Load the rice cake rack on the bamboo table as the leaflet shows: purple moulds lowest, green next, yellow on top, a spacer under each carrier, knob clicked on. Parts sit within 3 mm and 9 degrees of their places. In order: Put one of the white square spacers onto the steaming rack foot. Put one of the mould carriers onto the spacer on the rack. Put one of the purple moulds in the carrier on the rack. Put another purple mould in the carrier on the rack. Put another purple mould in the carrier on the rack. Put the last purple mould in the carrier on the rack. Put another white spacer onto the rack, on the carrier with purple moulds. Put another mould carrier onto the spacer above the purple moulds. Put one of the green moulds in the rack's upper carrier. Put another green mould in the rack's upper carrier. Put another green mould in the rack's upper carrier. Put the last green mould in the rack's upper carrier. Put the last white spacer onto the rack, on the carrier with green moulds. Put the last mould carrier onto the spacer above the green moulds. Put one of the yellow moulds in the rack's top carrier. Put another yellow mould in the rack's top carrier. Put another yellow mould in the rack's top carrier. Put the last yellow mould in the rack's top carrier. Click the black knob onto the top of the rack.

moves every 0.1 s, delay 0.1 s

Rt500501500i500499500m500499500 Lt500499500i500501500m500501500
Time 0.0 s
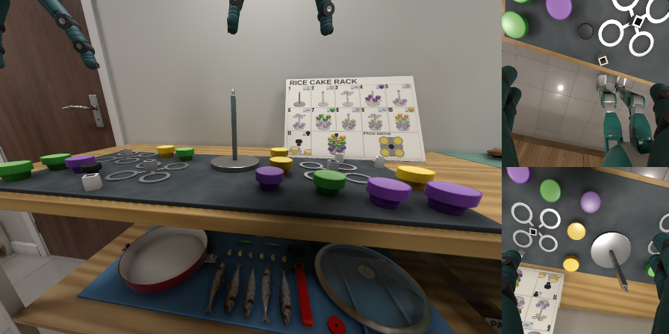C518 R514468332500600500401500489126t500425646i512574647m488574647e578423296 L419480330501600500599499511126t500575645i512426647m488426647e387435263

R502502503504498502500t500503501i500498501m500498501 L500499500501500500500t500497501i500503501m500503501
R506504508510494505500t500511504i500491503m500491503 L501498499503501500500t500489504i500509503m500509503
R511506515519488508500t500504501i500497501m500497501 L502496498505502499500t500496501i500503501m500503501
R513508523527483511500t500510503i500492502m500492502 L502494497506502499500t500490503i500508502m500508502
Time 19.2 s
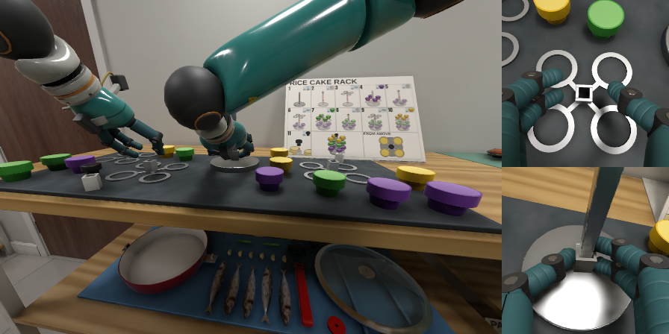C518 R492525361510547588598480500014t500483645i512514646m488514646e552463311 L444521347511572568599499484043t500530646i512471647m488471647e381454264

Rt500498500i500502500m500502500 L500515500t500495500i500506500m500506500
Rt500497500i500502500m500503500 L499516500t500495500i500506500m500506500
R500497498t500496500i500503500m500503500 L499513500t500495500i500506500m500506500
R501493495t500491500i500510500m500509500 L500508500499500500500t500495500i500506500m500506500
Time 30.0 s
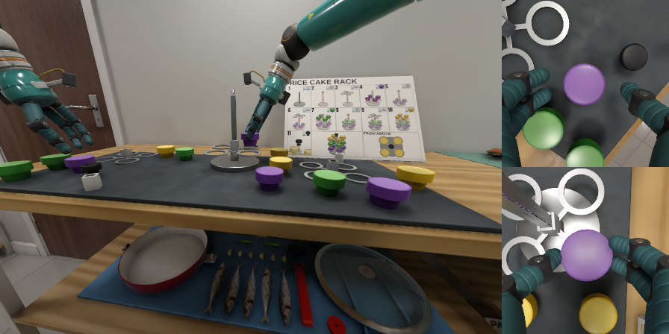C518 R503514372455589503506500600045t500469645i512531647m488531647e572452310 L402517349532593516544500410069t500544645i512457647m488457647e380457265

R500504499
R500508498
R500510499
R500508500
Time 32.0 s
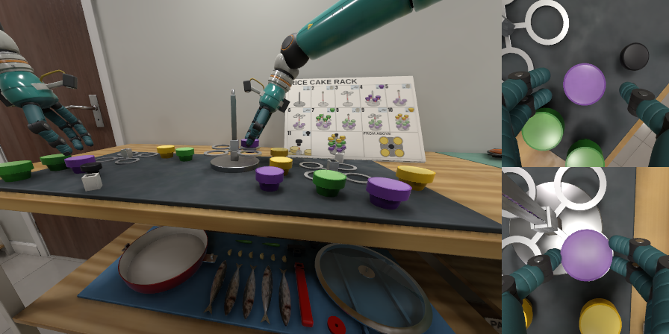C518 R503519372455589503506500600045t500469645i512531647m488531647e572454310 L402519349532593516544500410065t500542645i512459647m488459647e380457265

Rt500497500i500503500m500503500 L500515499t500495500i500505500m500505500
R500496500t500496500i500504500m500504500 L500512500t500495500i500505500m500505500
R501491499t500493500i500507500m500507500 L500508500t500495500i500505500m500505500
R506484494t500490500i500509500m500509500 L500503500t500495500i500505500m500505500
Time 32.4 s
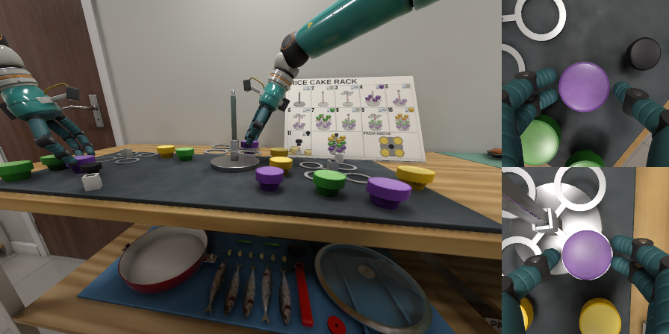C518 R503518372455589503506500600053t500465646i512534647m488534647e572454310 L402525349532593516544500410054t500536645i512465647m488465647e380460265

R512478488500499499500e516479492 L500501500t500495500i500505500m500505500
R522477480 Lt500495500i500506500m500505500
R529481471500500498500i500502500 Lt500499500i500501500m500506500
R534487466 Lt500497499i500502499m500502499
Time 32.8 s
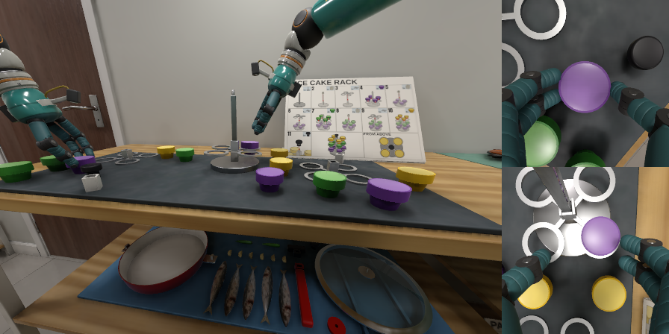C518 R510509365456590503506499600069t500456646i512542647m488542647e580446307 L402526349532593516544500410046t500532646i512469647m488469647e380460265

R534489464499500498500 Lt500494499i500505499m500504499
R534493462499500498500e539483474 Lt500490497i500507498m500506498
R532495461499500498500 L500498500t500490498
R531498460499500498500 L503492501i500507499m500507499
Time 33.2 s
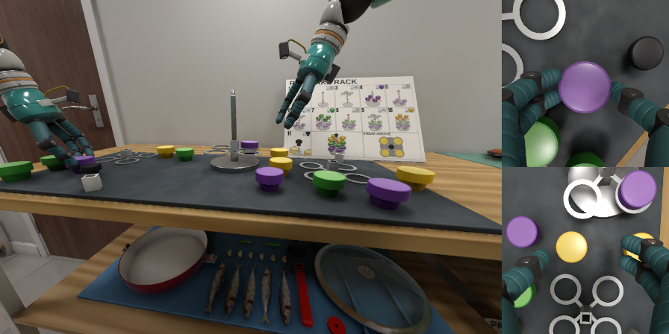C518 R525505349458591504506499600069t500456646i512542647m488542647e598438296 L402525349532593516544500410044t500531645i512469647m488470647e380460265

R532500459499499498500 L508484503
R532504460499499498500 L521478506500501500500
R531507460499500498500 L535476510500503500500
R530510461499500498500 L544479513500504501500e517488517
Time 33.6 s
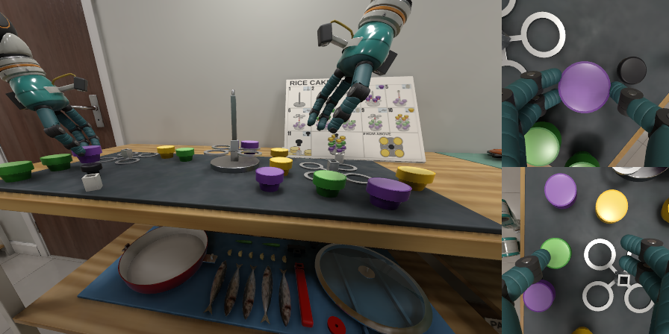C518 R538506331461592503506499600069t500456646i512542647m488542647e615436283 L408518351533593516543500410044t500531645i512469647m488470647e381458266

R530513462499500498500 L548484514500503501500
R528518464499500498500 L550488515500503500500
R524521469500500498500 L550492515500503499500
R516520480500500498500 L551495515500503499500
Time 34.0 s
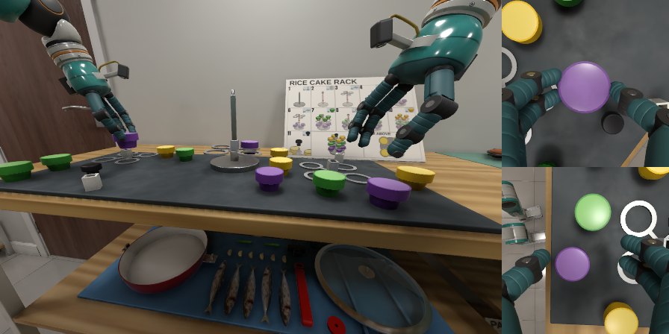C518 R551512315463593503506499600069t500456646i512542647m488542647e628440269 L429512357533593514538500408044t500531645i512469647m488470647e390455275

R507516490 L550497514501503500500
R502509497 L551498515501503500500
L551498515500503500500e536498522
R500500500e498496501 L551499515500503500500
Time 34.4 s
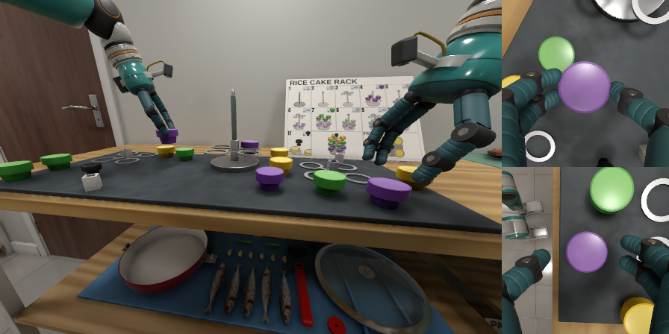C518 R554518311464593503506499600069t500456646i512542647m488542647e631443264 L452510363534593513534501406044t500531645i512469647m488470647e402455285

R500500500 L550501515501503500500
L548504514501503500500
L546508513500503500500
L535507510500502500500
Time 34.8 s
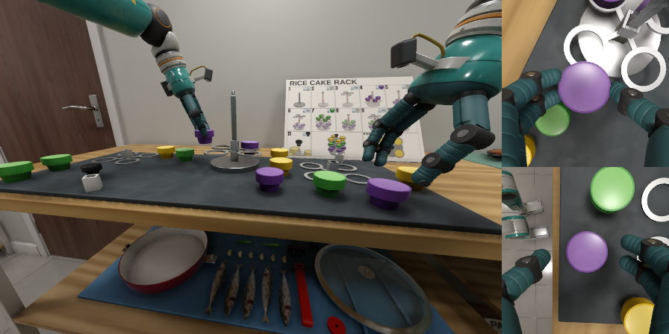C518 R554518311465593503506499600069t500456646i512542647m488542647e631442264 L473512369534593511529500404044t500531645i512469647m488470647e420456294

L522505506
L509502503
L503501501
L500500501
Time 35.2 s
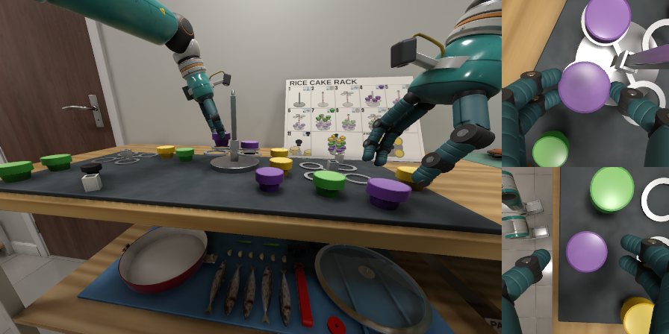C518 R554518311465593503506499600069t500456646i512542647m488542647e631442264 L482514372534593511528500404044t500531645i512469647m488470647e432459297

hold
hold
L500505499
L499510499
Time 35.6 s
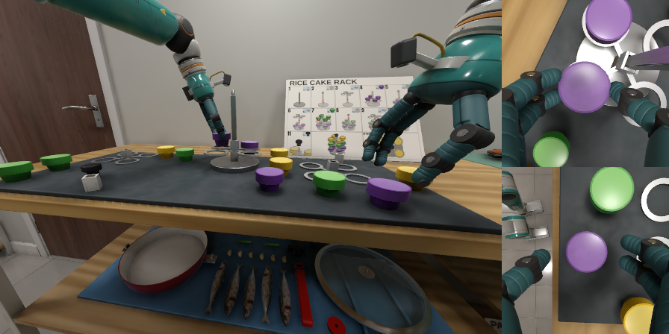C518 R554518311464593503506499600069t500456646i512542647m488542647e631442264 L482514372535593511528501404044t500531645i512469647m488470647e432459297

L499511499
L500509500
L500507500
L500504500500501500500
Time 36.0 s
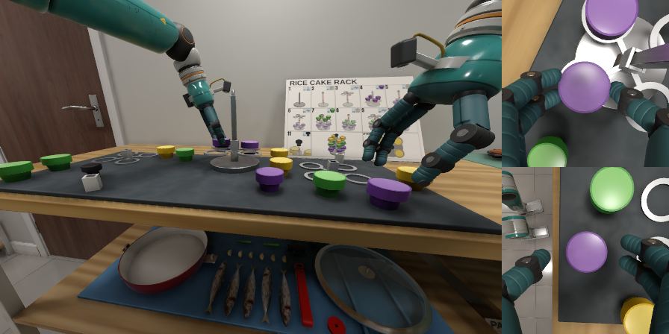C518 R554518311464593503506499600069t500456646i512542647m488542647e631442264 L482518372535593511528500404044t500531645i512469647m488470647e431461297

hold
hold
hold
R500505500t500505500i500495500m500495500 L500500500t500495499i500504499m500504499
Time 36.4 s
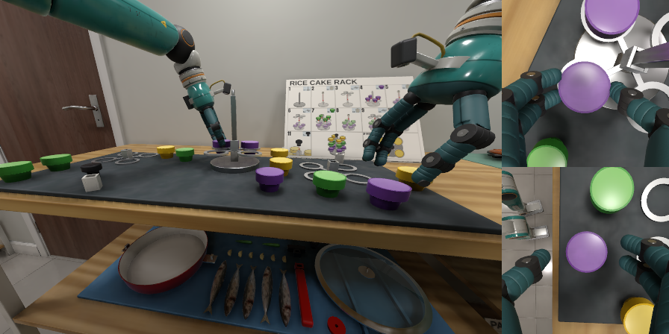C518 R554518311464593503506499600069t500456646i512542647m488542647e631442264 L481519372535593510528501404044t500531645i512469647m488470647e431462297

R501511500499499500500 Lt500499500i500501500m500501500
R501515500t500505500i500495500 Lt500502500i500498500m500498500
R500516500t500505500i500495500m500495500 Lt500503500i500497500m500497500
R500513500t500505500i500495500m500495500 L500496499t500504500i500496500m500496500
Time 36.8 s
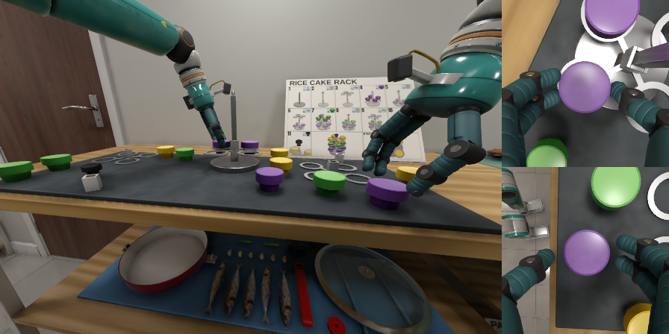C518 R554523311464593502506500600060t500461646i512538647m488538647e630443266 L481519372535593510528501404047t500533645i512468647m488469647e431462297

R500508500t500505500i500495500m500495500 L498491498t500506500i500494500m500494500
R500504500t500505500i500495500m500494500 L492485493501499499500
Rt500505500i500495500m500494500 L484481487501498497500t500503500
Rt500505500i500495500m500494500 L473480479502497495500
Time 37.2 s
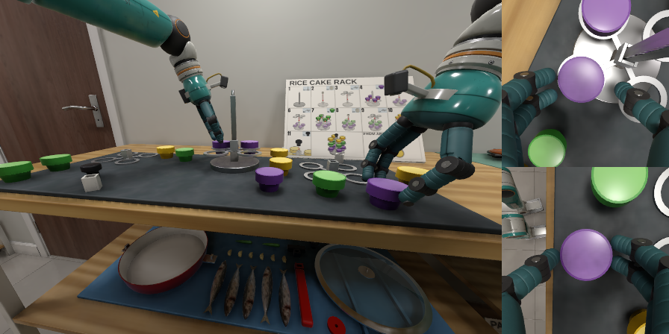C518 R554526311464593502506500600048t500467646i512532647m488532647e630444267 L479514370535593512528501404058t500538645i512463647m488463647e427459296

Rt500501500i500494500m500499500 L465483471502496493500
Rt500503499i500498499m500497499 L461488467502495492500e438490467
Rt500507498i500496498m500495498 L461492465503495492500
Rt500511497i500494498m500493498 L462495464503496493500
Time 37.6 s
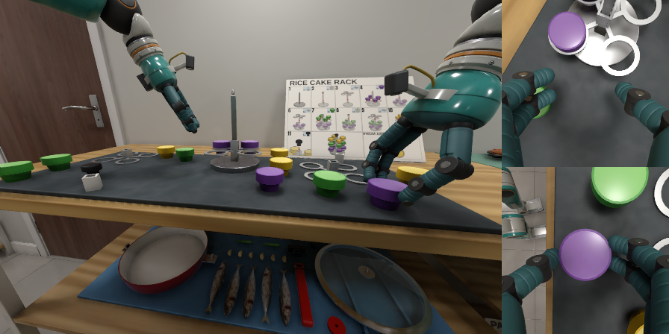C518 R554526311464593502506500600046t500467646i512530647m488530647e630444267 L465507357544588518535502406059t500539645i512462647m488462647e403454285

R500498500t500510498 L462499465502496493500
R499492501500501500500 L462504465502496492500
R496484503500502500500m500493499 L462508465502496492500
R487476510500506500500 L463511465502496492500
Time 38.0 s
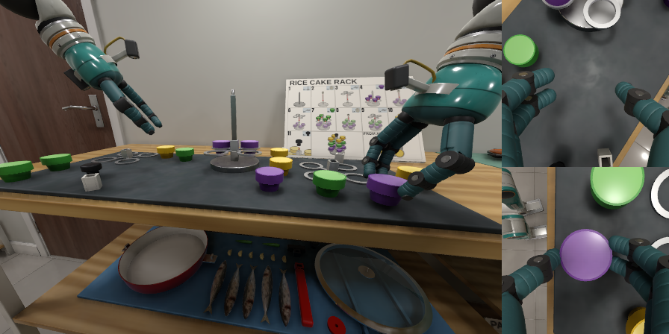C518 R554524311464593502506500600044t500469645i512530646m488530647e630444267 L448507342551582525541502409059t500539645i512462647m488462647e382454265

R477471517500511500500e486486515 L464515466503496493500
R468474523500514500500e478480523 L466520469503496493500
R464480527500515500500 L471523473502496493500
R461487529500515500500 L481522482501497495500
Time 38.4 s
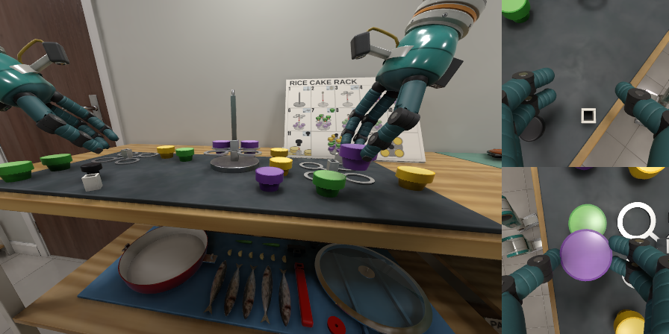C518 R543512320465593508523500597044t500469645i512530646m488530647e624438273 L433514328558575533548501412059t500539645i512462647m488462647e370455244

R460493530500515500500 L491518492501498497500
R459497530501515500500 L497511498
R458500530501515500500e456489529
R458501530501515501500e455491526 L500500500
